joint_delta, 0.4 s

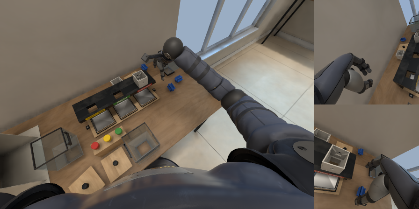R joints 51 25 -46 101 30 -89 38, 596 -102 960, 0 -2 -100, 99 17 0, 88, tips 15 -5 124, 24 99 126, 6 98 125, -10 40 66, -21 39 60. L joints 125 106 -89 128 91 -72 15, 400 410 1177, 25 -4 -97, -95 16 -25, 16, tips 15 -31 124, 24 -62 125, 7 -62 125, -9 -40 66, -21 -39 60. Torso joints 709. Base. Camera 118 -11 1405, 52 -8 -85, -16 -99 0

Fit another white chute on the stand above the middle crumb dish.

R437596543542476493580500t500500500i500500500m500500500r500500500l500500500 L500501499501499501500500t499501500i500500500m500499500r500500500l500500499 B500500500
